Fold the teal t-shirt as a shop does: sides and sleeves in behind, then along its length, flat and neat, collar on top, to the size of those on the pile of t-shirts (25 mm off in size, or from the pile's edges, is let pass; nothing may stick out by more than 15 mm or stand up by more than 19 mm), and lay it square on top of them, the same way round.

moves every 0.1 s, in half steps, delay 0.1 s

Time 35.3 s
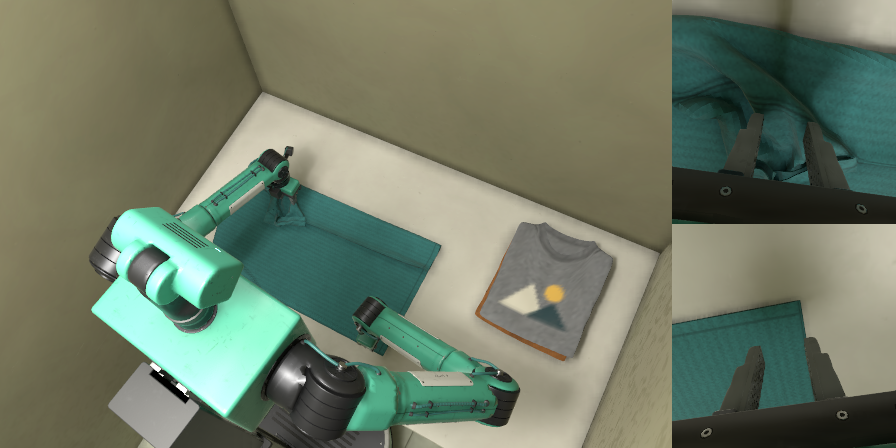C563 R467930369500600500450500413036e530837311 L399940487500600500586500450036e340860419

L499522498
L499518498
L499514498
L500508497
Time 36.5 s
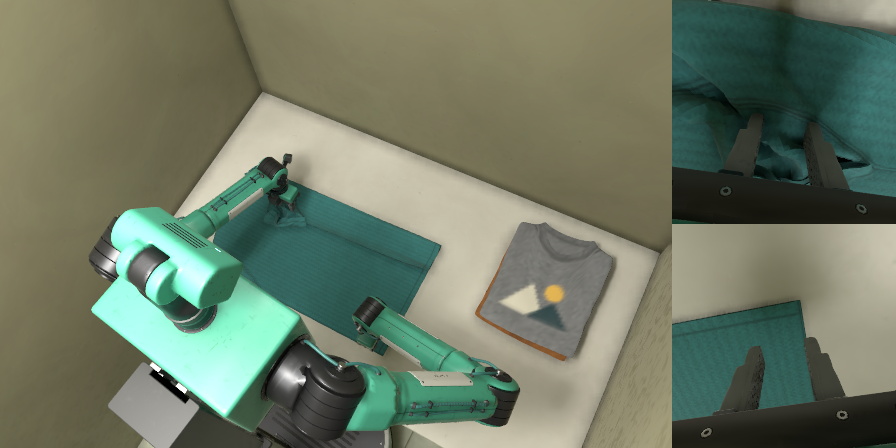C563 R467930369500600500450500413036e530837311 L396945484500600500586500450036e339861417

L491498487
hold
hold
hold
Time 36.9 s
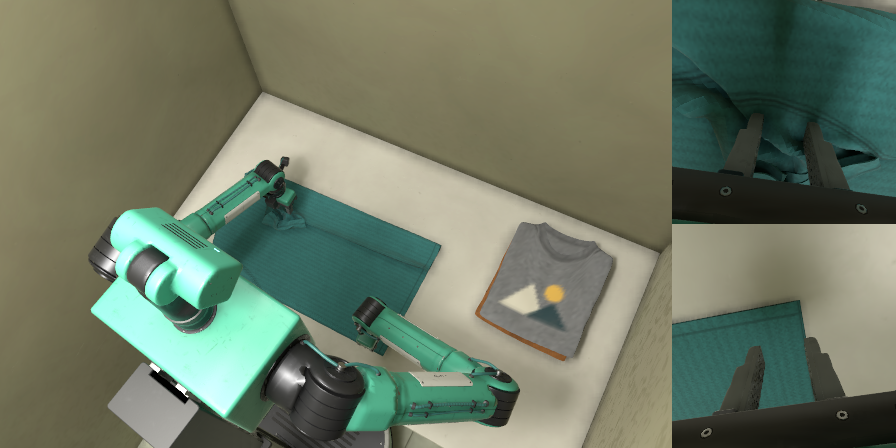C563 R467930369500600500450500413036e530837311 L395945482500600500586500450036e337861415

L495498489500500500540
L490498480500500500540
L486498478500500500540
L487498479500500500523
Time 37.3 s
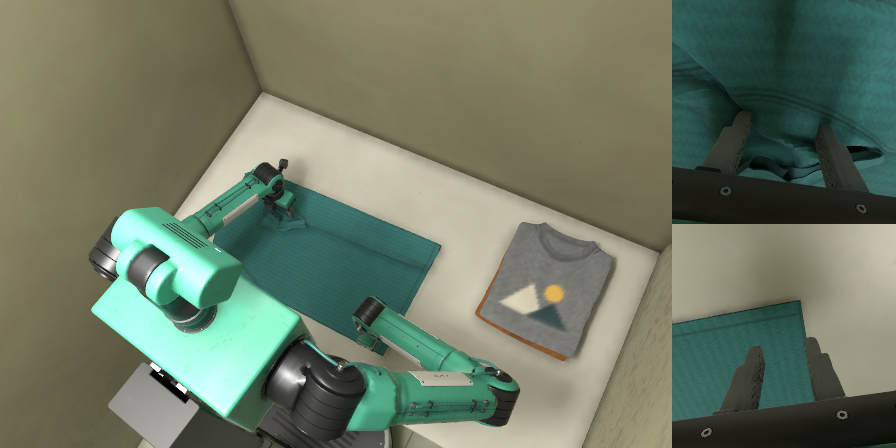C563 R467930369500600500450500413036e530837311 L393945480500600500586500450068e335861414

L487500479
L490498480
L489500478
L489498481
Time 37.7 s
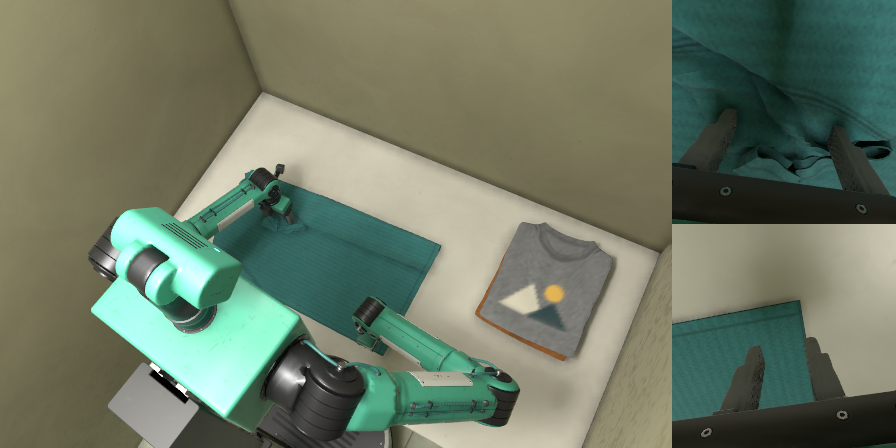C563 R467930369500600500450500413036e530837311 L391945475500600500586500450080e331862411

L492498489
hold
hold
hold
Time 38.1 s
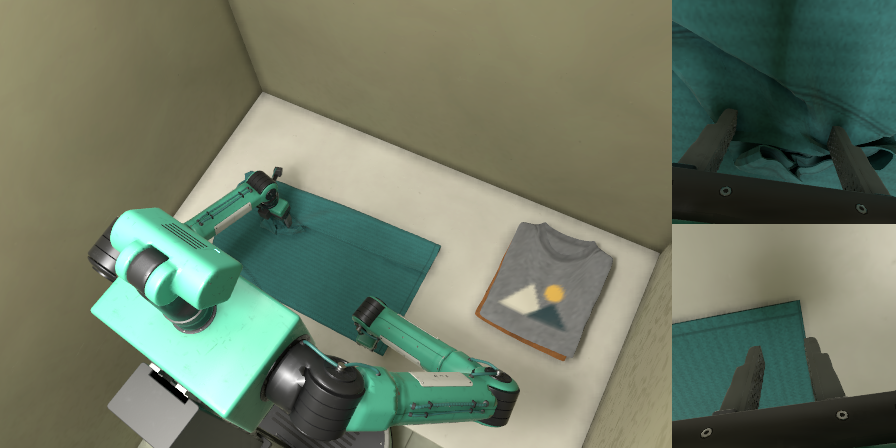C563 R467930369500600500450500413036e530837311 L390945474500600500586500450080e329862409

L500498497
hold
hold
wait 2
L500490500
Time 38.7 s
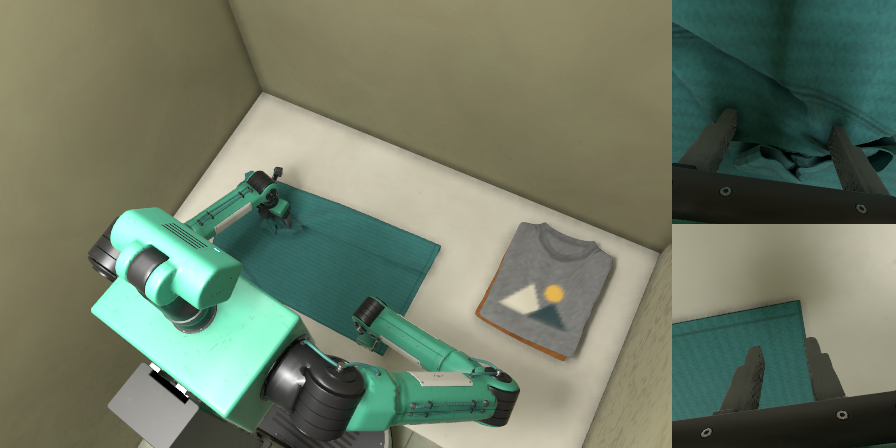C563 R467930369500600500450500413036e530837311 L390945473500600500586500450080e329862409

L502482503
L504476505
L504474505
L502476506
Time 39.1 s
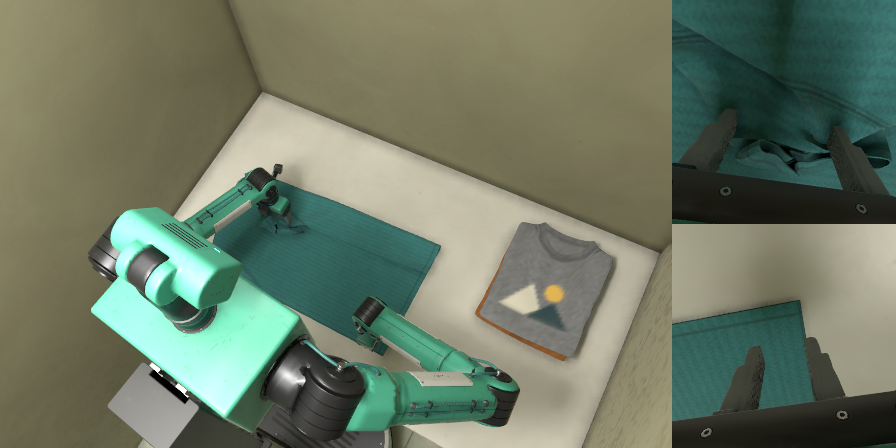C563 R467930369500600500450500413036e530837311 L390941474500600500586500450080e329862409

L501480504
L500488500
hold
hold
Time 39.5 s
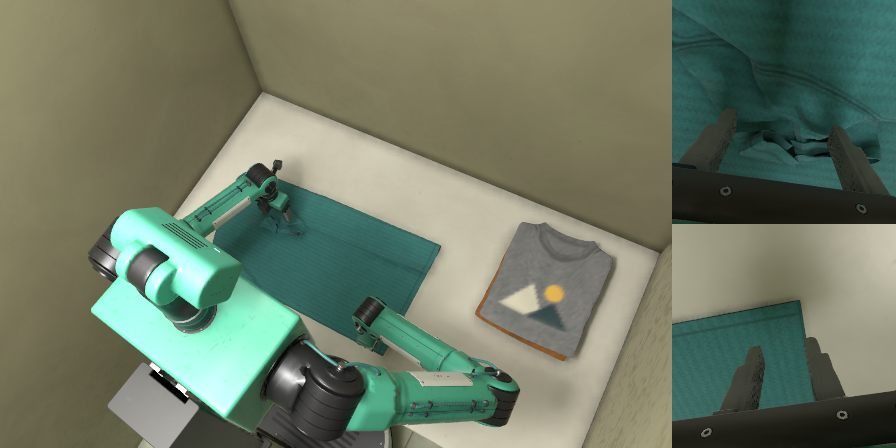C563 R467930369500600500450500413036e530837311 L391938475500600500586500450080e328861410

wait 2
L492494499500500500460
L483488497500500500460
L478486496502500499460
L475486496500500500479
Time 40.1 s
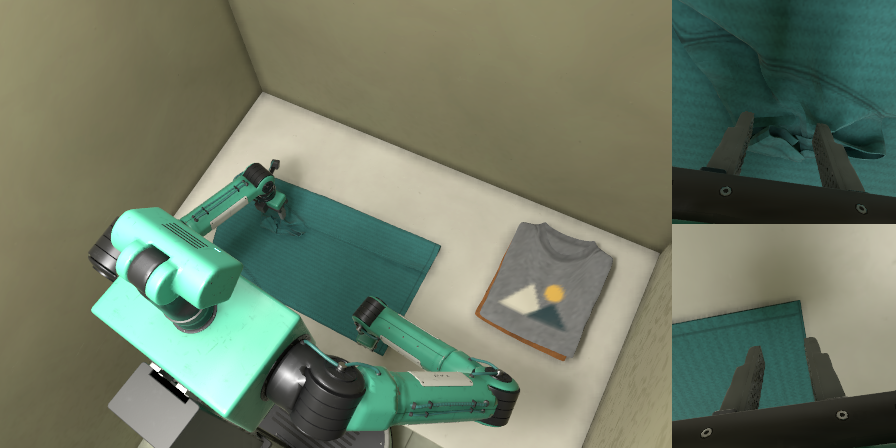C563 R467930369500600500450500413036e530837311 L389937475500600500586500450041e326861410

L476486495
L482488496
L490492500
hold
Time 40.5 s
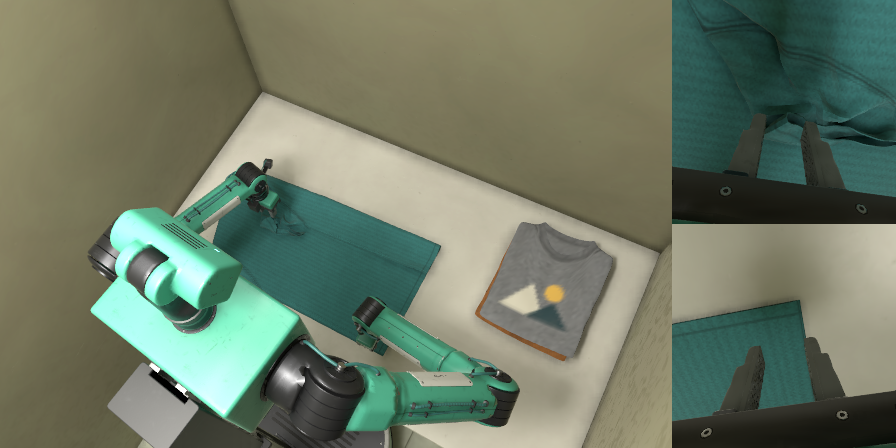C563 R467930369500600500450500413036e530837311 L384934475500600500586500450031e322860409

hold
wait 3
L499500496
hold
hold
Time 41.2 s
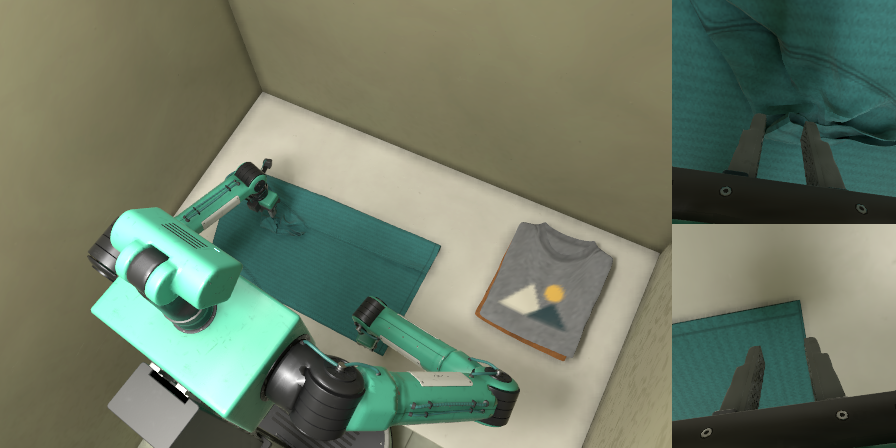C563 R467930369500600500450500413036e530837311 L384934475500600500586500450031e322860409

L499498498
hold
L498498497502500499516
L499504491
L501510484
L500512480
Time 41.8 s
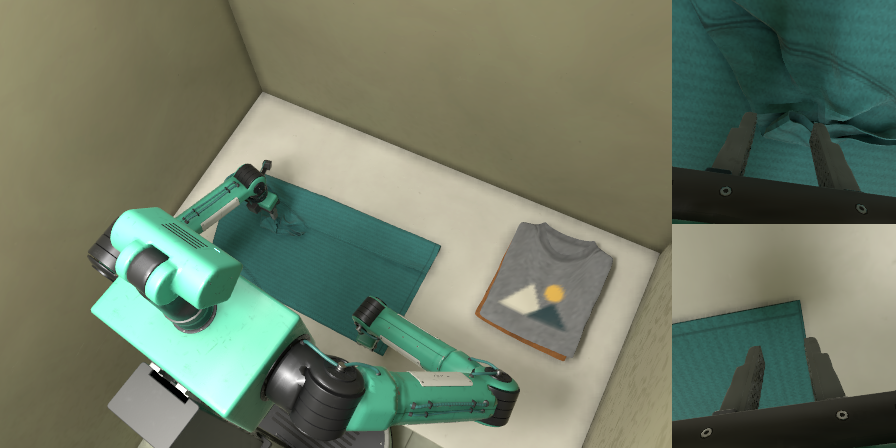C563 R467930369500600500450500413036e530837311 L384935474500600500586500450047e321860408

L500510483
L500512490
L501518494
L500522497
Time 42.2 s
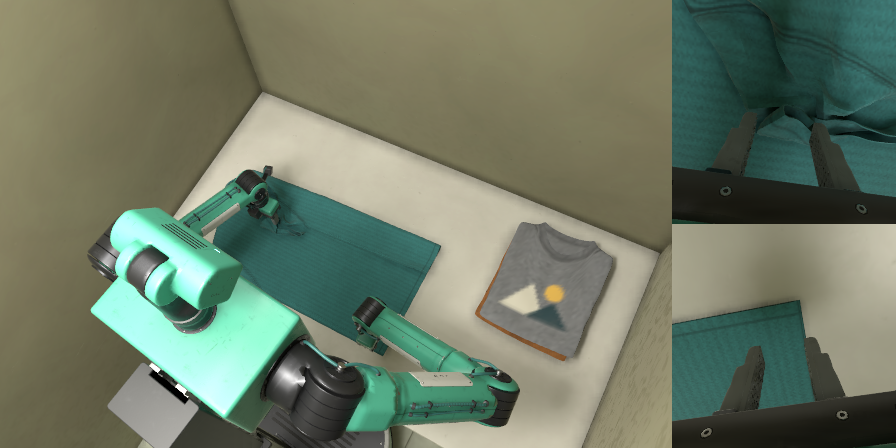C563 R467930369500600500450500413036e530837311 L384939471500600500586500450047e321860406

L500524497
L499522498
L499516498500500500500
L499508498
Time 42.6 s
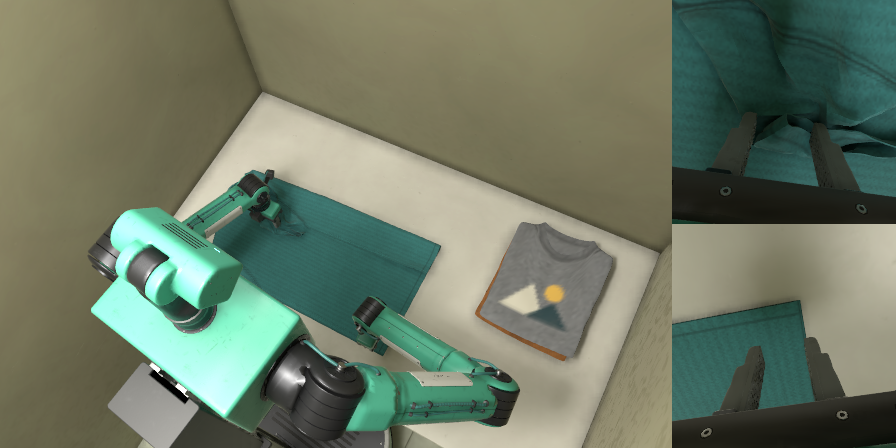C563 R467930369500600500450500413036e530837311 L384944471500600500586500450047e323861406

hold
hold
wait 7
L502498499500500500490
L502498499500500500490
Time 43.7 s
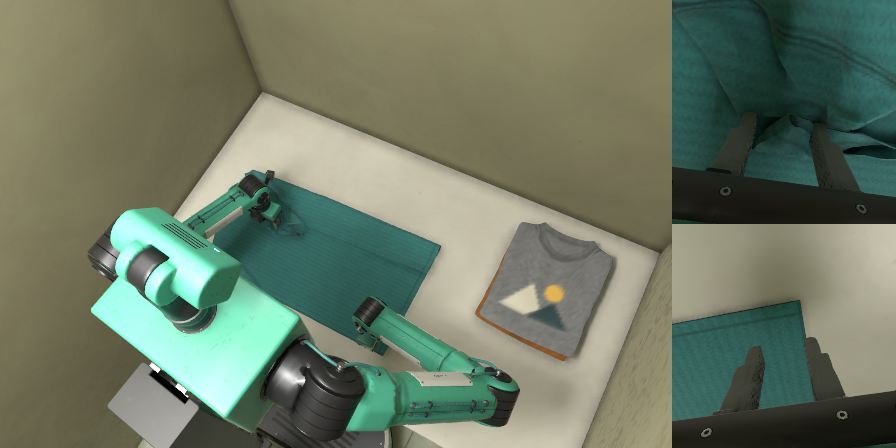C563 R467930369500600500450500413036e530837311 L384945471500600500586500450045e323861406

L499498498500500500490
L499498498500500500490
L499498498500500500490
hold
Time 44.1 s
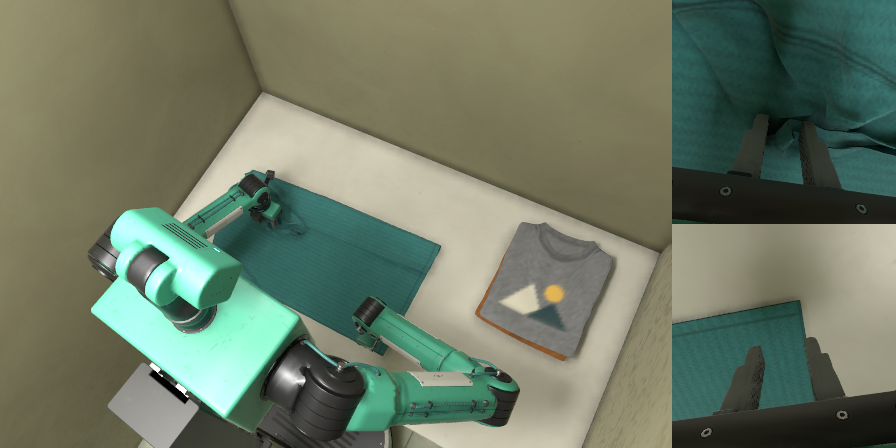C563 R467930369500600500450500413036e530837311 L384945471500600500586500450027e324861406

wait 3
L499498498500500500503
hold
L499498498500500500497
hold
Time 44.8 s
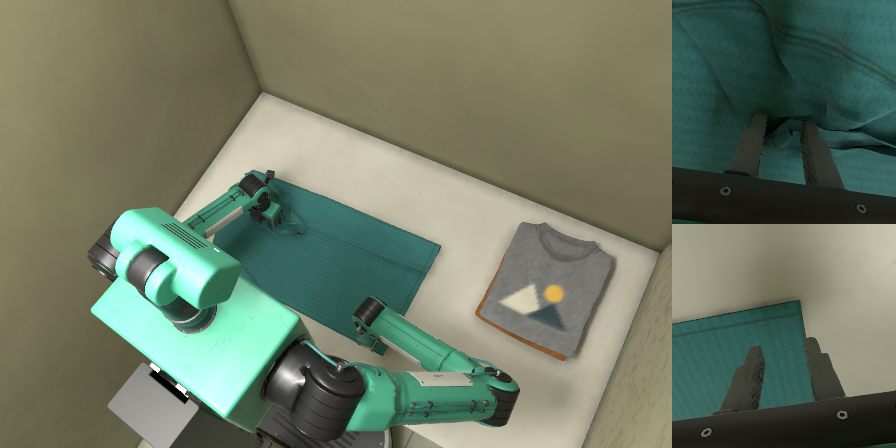C563 R467930369500600500450500413036e530837311 L384945471500600500586500450028e324861406

hold
L500498497500500500490
L500498497500500500490
L500498500502500499495
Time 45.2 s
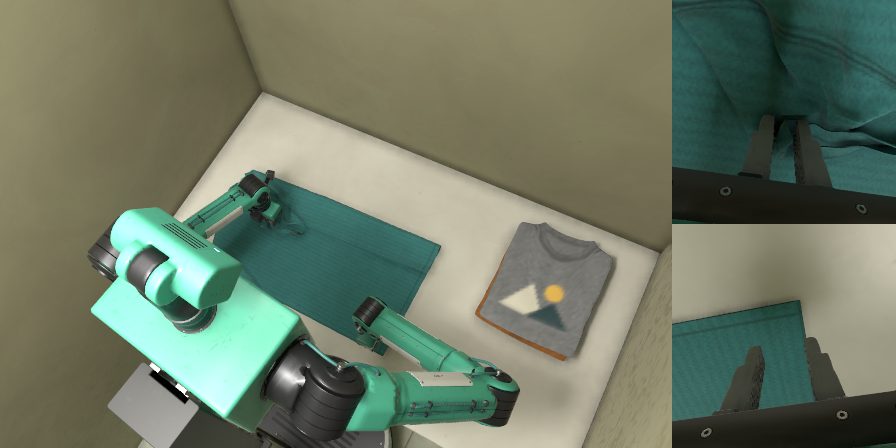C563 R467930369500600500450500413036e530837311 L384945471500600500586500450017e324861406

L500498500
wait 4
L499498498500500500494
L499498498500500500494
L499498498500500500494
hold
hold
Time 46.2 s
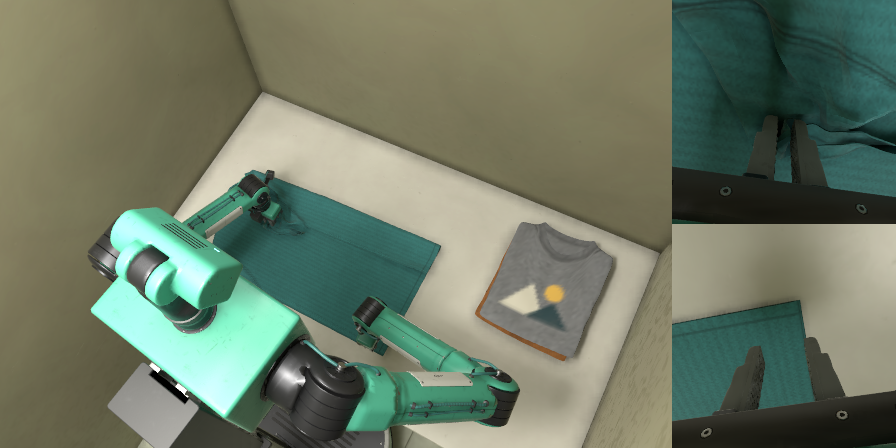C563 R467930369500600500450500413036e530837311 L384945471500600500586500450012e323861406

L499498498500500500495
hold
hold
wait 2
L502488499
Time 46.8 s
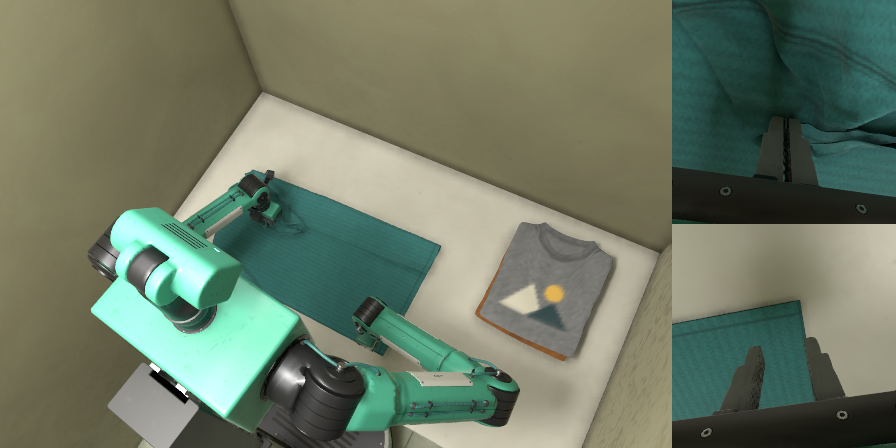C563 R467930369500600500450500413036e530837311 L384945471500600500586500450003e323861406

L500478500
L500470500
L500468500
L500466500
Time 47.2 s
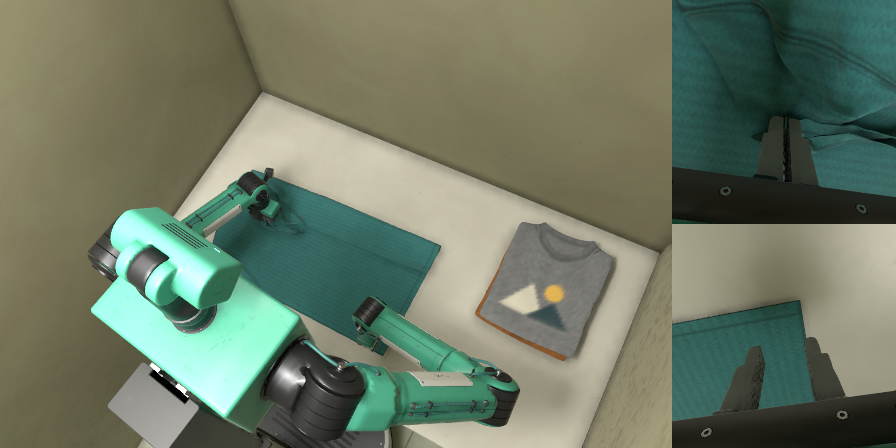C563 R467930369500600500450500413036e530837311 L384941471500600500586500450003e322861406

L500462503
L501460504
L502458506
L503456508
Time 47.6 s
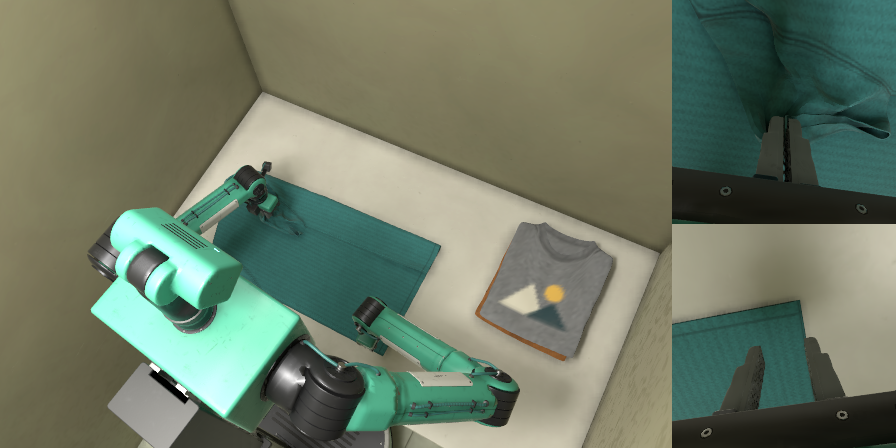C563 R467930369500600500450500413036e530837311 L384933472500600500586500450003e320860407

L504454509
L507454510
L508452514
L510452520
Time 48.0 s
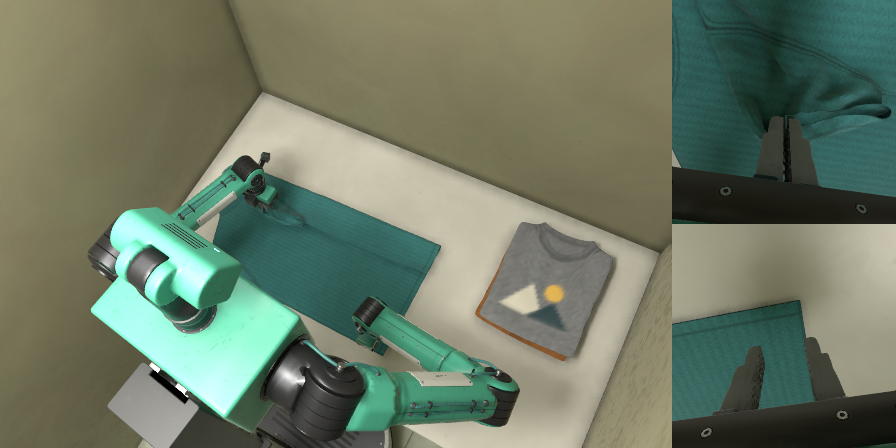C563 R467930369500600500450500413036e530837311 L385923474500600500586500450003e319858410

L513454521
L514454522
L515456524
L517458530
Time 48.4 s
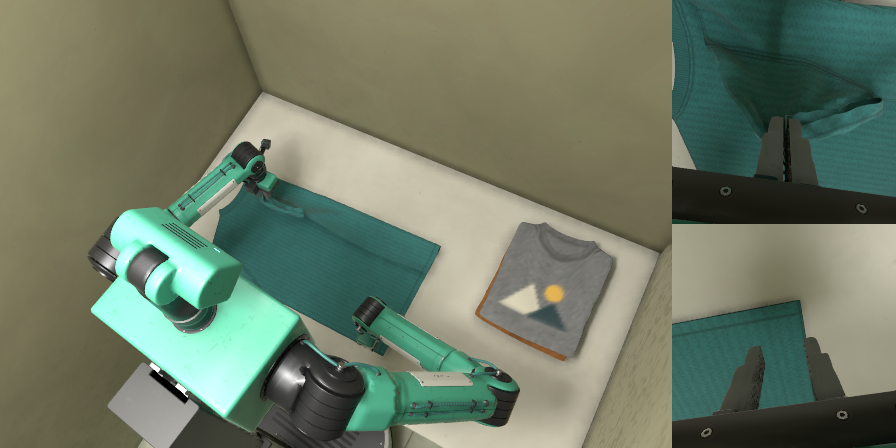C563 R467930369500600500450500413036e530837311 L388913479500600500586500450003e321857415

L518462531
L519464533
L521468532
L522472534
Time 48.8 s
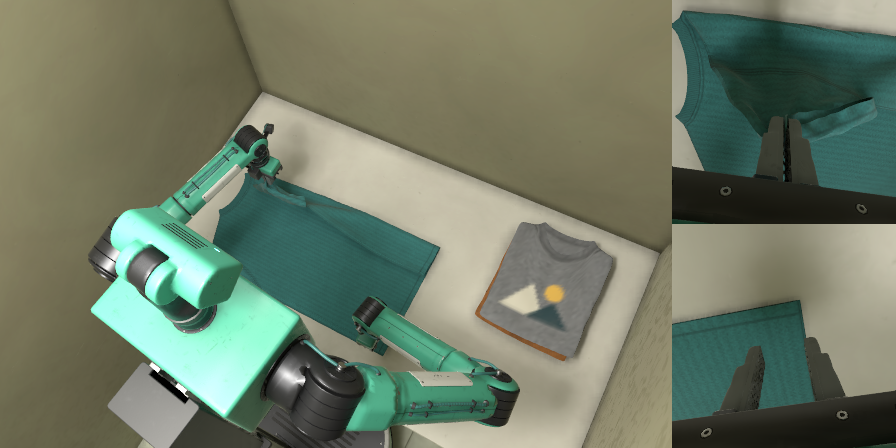C563 R467930369500600500450500413036e530837311 L392905487500600500586500450003e326855422

L520476535
L521480536
L520484535
L520486535
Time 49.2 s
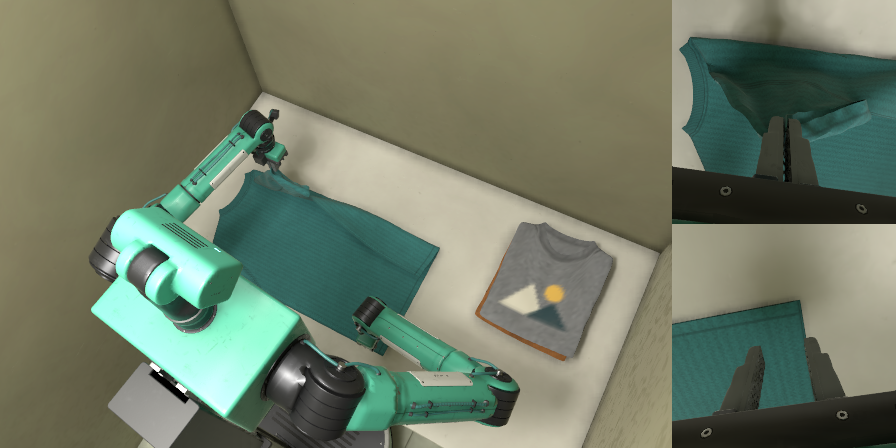C563 R467930369500600500450500413036e530837311 L397900495500600500586500450003e332853428

L519486533
L519488533
L520490530
L517490527
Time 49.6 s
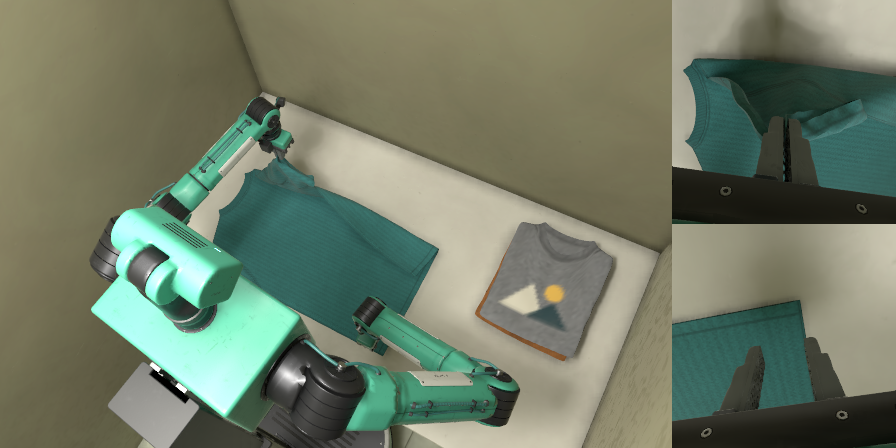C563 R467930369500600500450500413036e530837311 L402897503500600500586500450003e339850434

L516492525
L514494522
L511492519
L505494511
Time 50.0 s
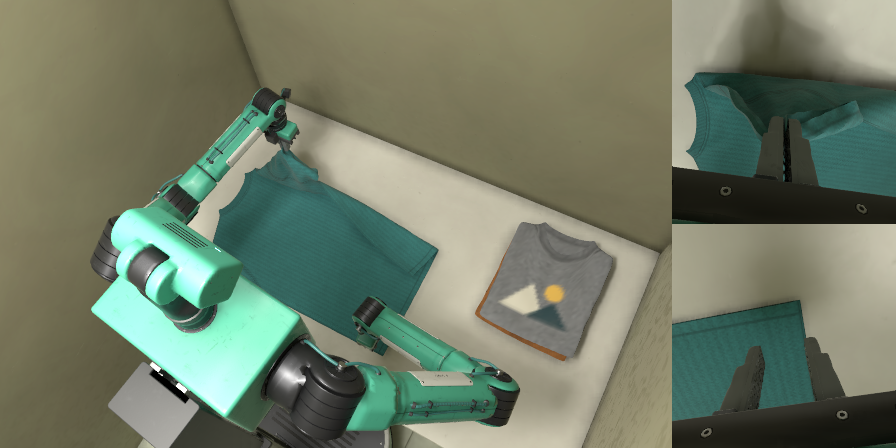C563 R467930369500600500450500413036e530837311 L406896509500600500586500450003e345848439

hold
hold
hold
hold
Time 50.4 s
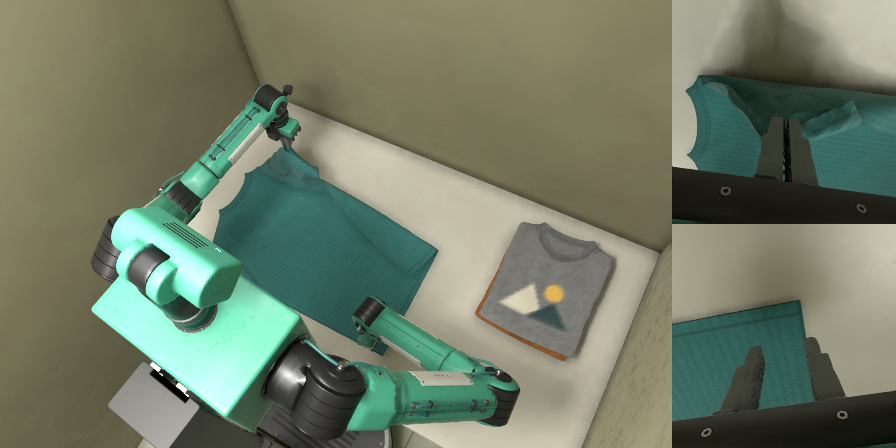C563 R467930369500600500450500413036e530837311 L406896511500600500586500450003e346847440

hold
hold
hold
hold
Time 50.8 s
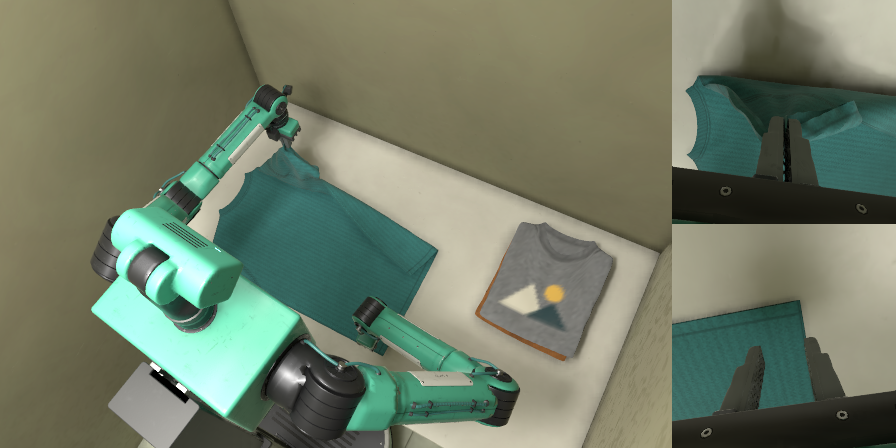C563 R467930369500600500450500413036e530837311 L406896511500600500586500450003e346847440

hold
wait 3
R506498515500502500496
R515498534500504500500
R520498545500506500500e501494532
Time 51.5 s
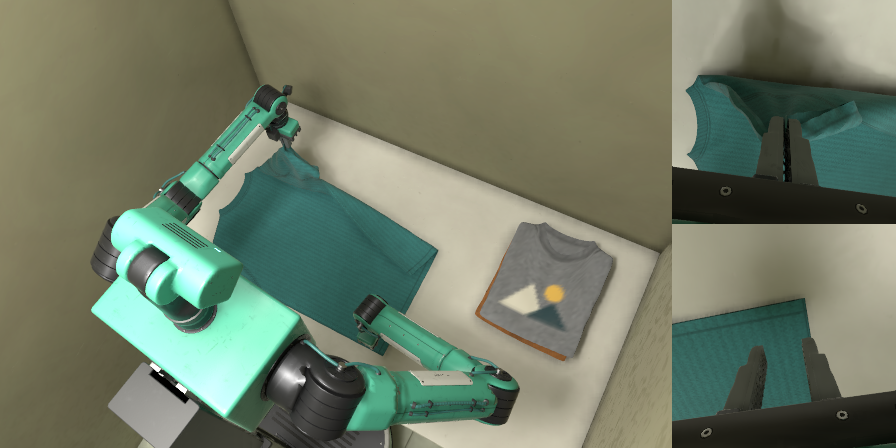C563 R468929372500600500449500414032e530837312 L406896511500600500586500450003e346847440

R523500548500508500500e499494533
R526500556500508500500
R528500562500508500500
R530500565502510499500
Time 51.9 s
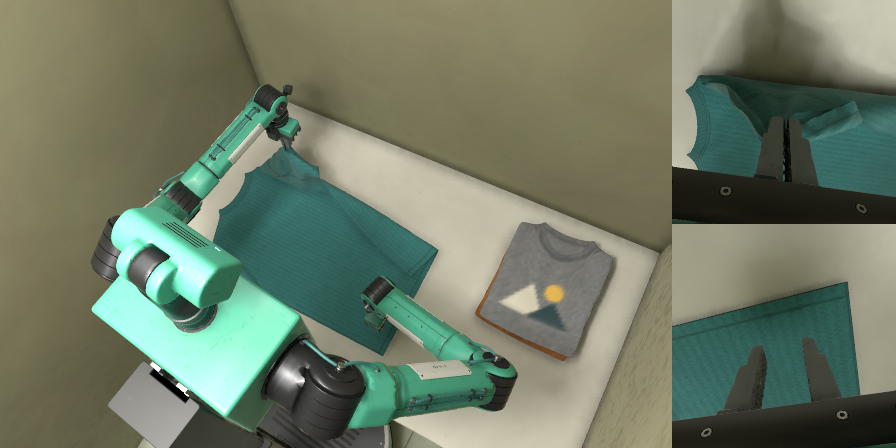C563 R474930383500600500444500417032e529836319 L406896511500600500586500450003e346847440

R532502568502510499500
R532504571500510500500
R533506572500510500500
R532508571502510499500
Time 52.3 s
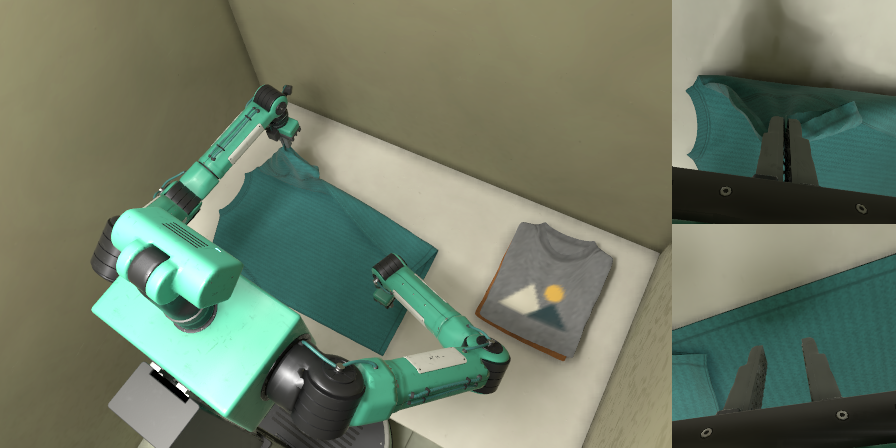C563 R481931399500600500438500422032e527836327 L406896511500600500586500450003e346847440

R531510569502510499500
R529510568503508500500
R529510563503508500500
R527510557500508500500
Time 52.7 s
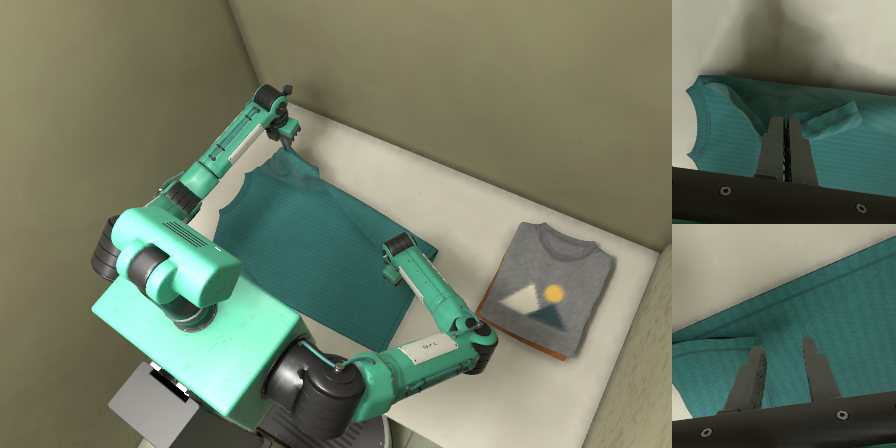C563 R488934415500600500433500426032e522836338 L406896511500600500586500450003e346847439

R525510551500508500500
R520510545502506499500
R517508537502506499500
R510502520
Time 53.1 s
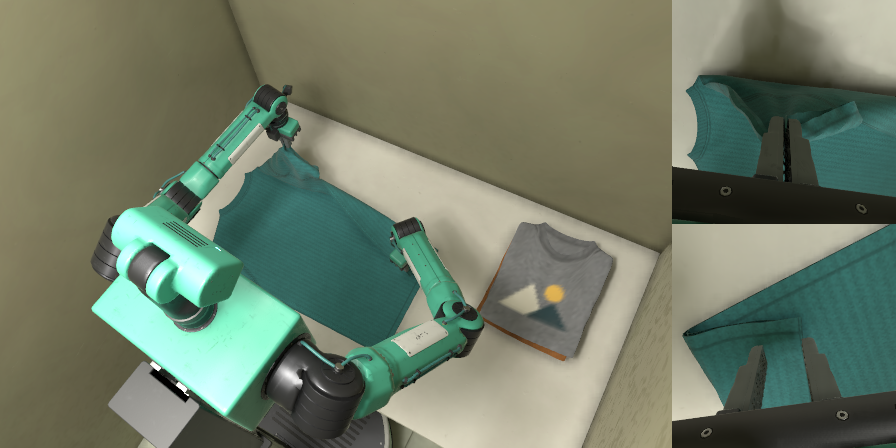C563 R493937426500600500429500430032e515837347 L406896511500600500586500450003e346847439

hold
hold
hold
hold
